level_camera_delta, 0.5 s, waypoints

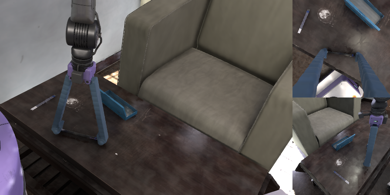R -121 827 788, 0 100 -2, 98 0 -18, 146. Camera 856, 10 62 78, 99 -15 0

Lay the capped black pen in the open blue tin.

R518425530502509498496
